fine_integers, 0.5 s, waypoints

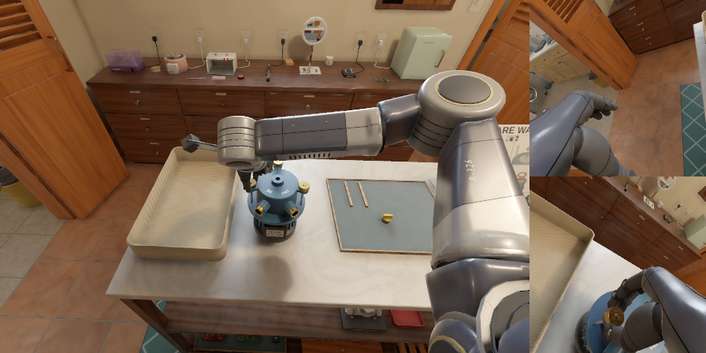R 520 -58 204, 0 1 -100, 92 -40 0, 19, tips 14 28 124, 24 61 125, 7 64 125, -10 43 56, -22 42 51. L 378 442 308, 0 0 -100, -94 -35 -1, 96, tips 15 12 123, 21 -106 124, 4 -106 125, -13 -107 122, -28 -104 102. Base. Head -12 45. Camera 100 -3 642, 70 -15 -70, -21 -98 1
52021,-5760,20410,-26238,-17186,-116,1925,1423,2834,12442,2428,6140,12524,664,6378,12547,-1010,4309,5569,-2184,4161,5103,37778,44161,30766,-25742,17919,-24,9600,1503,1203,12307,2109,-10569,12422,399,-10622,12529,-1252,-10690,12154,-2811,-10438,10221,0,0,0,-2075,7867

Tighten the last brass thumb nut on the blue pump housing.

51965,-5817,20375,-29109,-11664,11,2392,1490,2538,12439,2449,6436,12497,655,6648,12544,-1042,4256,5583,-2118,4084,5138,37751,44105,30793,-25780,17955,65,9600,1503,1203,12307,2109,-10569,12422,399,-10622,12529,-1252,-10690,12154,-2812,-10438,10221,30,-6,8,-2077,7867
